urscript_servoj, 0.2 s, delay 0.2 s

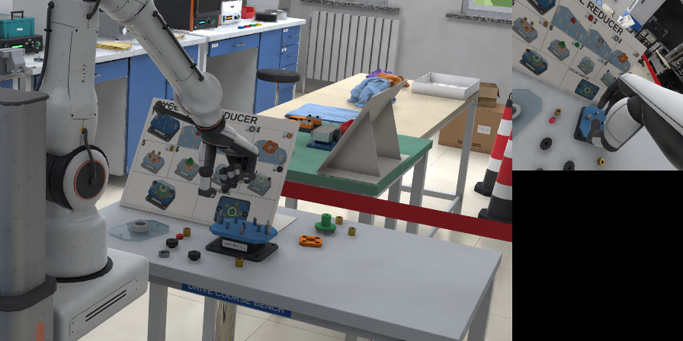R joints 14 -3 136 6 12 -13, 532 -87 970, -1 1 -100, 98 -20 -1, 15, tips 24 41 155, 24 92 156, 9 62 105, -14 57 94, -30 55 85. Torso joints 536. Base. Camera -1169 -852 1565, 89 36 -27, 39 -92 7
servoj([0.2416, -0.0508, 2.3694, 0.0999, 0.2150, -0.2356])
rq_move(227)
set_thumb([0.024, 0.041, 0.155])
set_index([0.024, 0.092, 0.156])
set_middle([0.009, 0.062, 0.105])
set_ring([-0.014, 0.057, 0.094])
set_little([-0.030, 0.055, 0.085])
set_torso([0.536])
set_base([0.000, 0.000, 0.0000])

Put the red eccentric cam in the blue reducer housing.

servoj([0.1685, -0.0444, 2.3869, -0.5312, 0.2213, 0.5295])
rq_move(226)
set_thumb([0.024, 0.041, 0.154])
set_index([0.025, 0.092, 0.156])
set_base([0.000, 0.000, 0.0001])
